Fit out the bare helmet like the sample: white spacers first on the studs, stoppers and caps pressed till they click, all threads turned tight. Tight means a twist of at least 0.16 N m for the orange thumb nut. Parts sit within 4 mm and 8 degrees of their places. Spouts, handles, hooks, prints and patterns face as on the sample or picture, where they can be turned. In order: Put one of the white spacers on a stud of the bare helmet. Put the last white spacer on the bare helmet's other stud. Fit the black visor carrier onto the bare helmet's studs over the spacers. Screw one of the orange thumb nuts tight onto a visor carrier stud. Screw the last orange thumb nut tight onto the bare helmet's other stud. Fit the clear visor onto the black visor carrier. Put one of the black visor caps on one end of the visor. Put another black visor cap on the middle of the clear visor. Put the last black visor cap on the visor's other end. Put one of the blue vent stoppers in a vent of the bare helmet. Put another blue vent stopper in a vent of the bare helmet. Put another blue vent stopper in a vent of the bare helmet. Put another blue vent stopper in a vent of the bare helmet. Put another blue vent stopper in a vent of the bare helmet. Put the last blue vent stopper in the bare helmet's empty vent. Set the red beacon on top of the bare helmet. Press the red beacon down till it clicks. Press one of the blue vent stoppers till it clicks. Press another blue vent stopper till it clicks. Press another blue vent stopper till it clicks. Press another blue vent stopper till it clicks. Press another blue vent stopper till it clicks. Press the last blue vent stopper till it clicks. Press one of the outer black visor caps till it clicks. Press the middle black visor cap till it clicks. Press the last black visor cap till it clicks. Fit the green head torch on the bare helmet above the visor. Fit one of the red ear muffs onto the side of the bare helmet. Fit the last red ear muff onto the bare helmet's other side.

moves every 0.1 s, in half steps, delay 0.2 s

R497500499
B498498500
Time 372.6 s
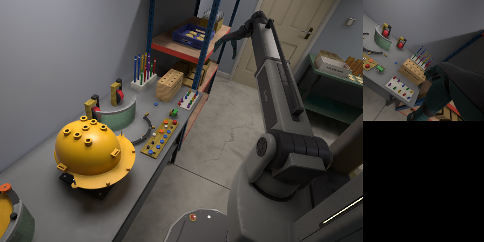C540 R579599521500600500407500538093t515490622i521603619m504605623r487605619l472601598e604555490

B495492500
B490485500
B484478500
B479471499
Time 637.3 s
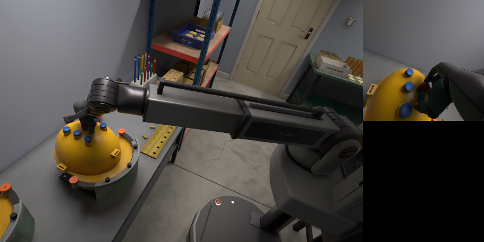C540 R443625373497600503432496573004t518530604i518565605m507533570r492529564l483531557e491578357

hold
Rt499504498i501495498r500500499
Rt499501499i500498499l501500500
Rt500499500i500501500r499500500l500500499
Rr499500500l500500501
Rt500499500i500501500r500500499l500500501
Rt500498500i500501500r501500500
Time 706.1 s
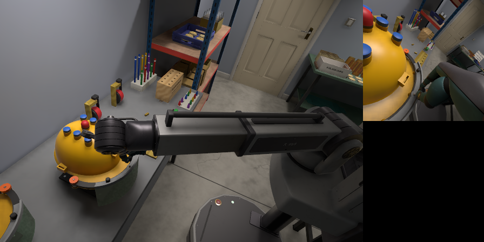C540 R482640357499600497539504592000t516538622i516560622m507533570r492528564l483531556e499590338

R499510503
hold
hold
hold
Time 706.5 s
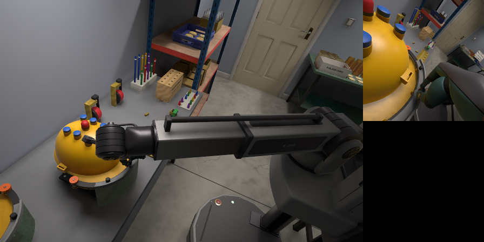C540 R482644357499600497539504592000t516538622i516560622m507533570r492528564l483531556e499593338

hold
hold
hold
R501498502
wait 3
R499502503
R499506503
R498508501
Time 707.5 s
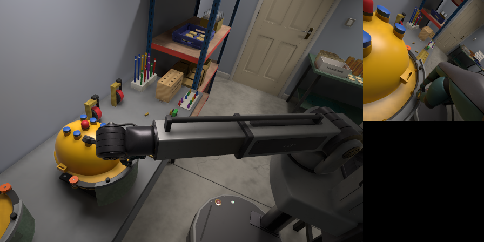C540 R482644357499600497539504592000t516538622i516560622m507533570r492528564l483531556e499593338

R498508501t501514494
R499506503
R499506503
R501504502
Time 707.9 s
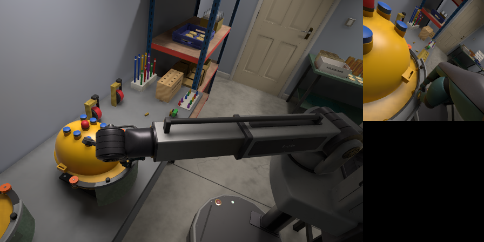C540 R482645357499600497539504592000t516538622i516561622m507533570r492528564l483531556e499594338

R501504502
R499504503
R499498503
hold
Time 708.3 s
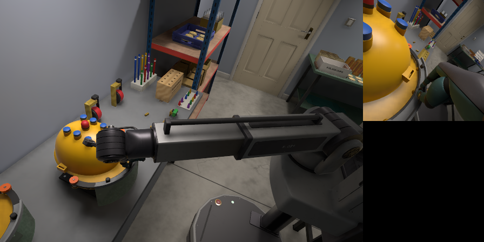C540 R482646357499600497539504592000t515538621i516561622m507533570r492528564l483531556e499595338

hold
hold
hold
hold
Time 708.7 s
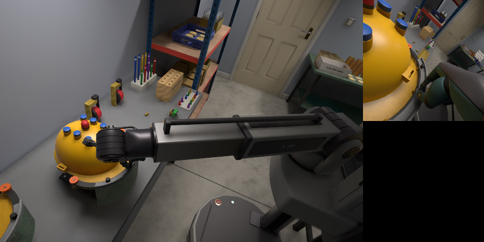C540 R482646357499600497539504592000t515538621i516561622m507533570r492528564l483531556e499594338

R499502503
R499504503
R499504503t501509497i501495499
R499504503t500505498i500498499m500500502r500501500l501500502
Rt500506498i500496499m500500503l501500504
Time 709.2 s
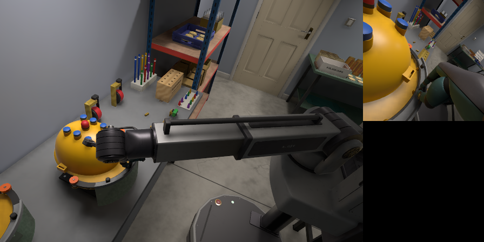C540 R482646357499600497539504592000t516539621i516561622m507533570r492528564l483531556e499595338

R501504502t500506498i500496499m500500504r499501501
Rt501507498i501495499
Rt500509497i501494499m500500501
R500500504t500510496i501492498m500500498r500500497l501500500
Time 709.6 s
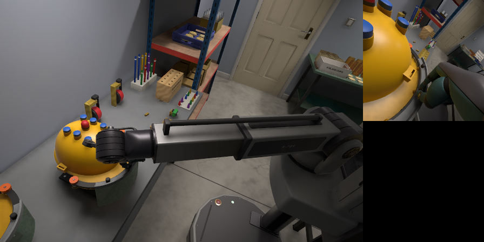C540 R482647357499600497539504592000t516538622i516562622m507533573r492529566l483531558e499596338

Rt500511496i501491498m500500497l500500499
Rt500509497i501493499m500500498
Rt500503499i500499500m500500501r499500500l500500501
Rt500499500i500501500m500500502r500500502
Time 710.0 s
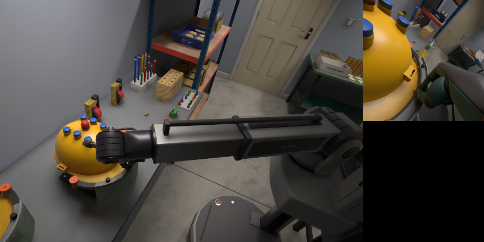C540 R481647357499600497539504592000t516538622i516561622m507533572r492529565l483531558e499596338

Ri500502500
hold
Rt500500499i500502500
Rt500498500i500504501
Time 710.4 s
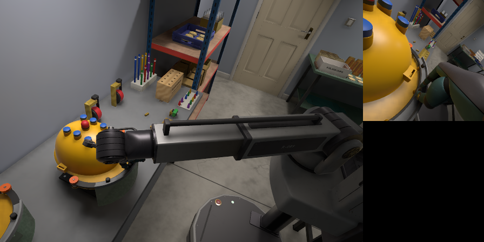C540 R482647357499600497539504592000t517536622i516562622m507533573r492529567l483531559e499596338

Rt499493500i499505501m500501503r500500503l500500503
R499496503t499492500i499503501r500500505l500500505
R499484503t499495500i499500500m500500507r500500505l500499507
R500472500500498500500m500501507r499500505l500500506
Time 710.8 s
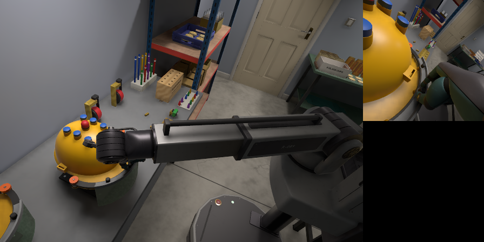C540 R482647357499600497539504592003t516532622i516567623m507533575r492529569l482531560e499595338

R501476497501490502500m500501504r499501503l500501503
R502488496503480501500m499503506r500501503l500501503
R501496495505470501500r500501502
R502498492506466503500r500501502l500501502
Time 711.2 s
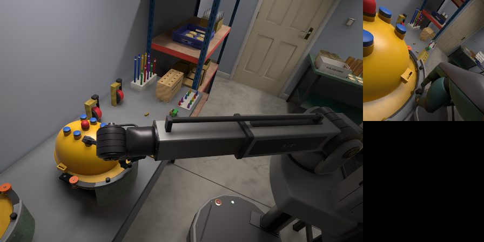C540 R482643356498600497534503594007t515528622i515566623m507534582r491530575l482531566e502592337

R503500489506464503500m500501502r500501502l500501502
R501502490506464503500m500500501l500501502
R501502495506466503500l500501502
R503502494505470504500
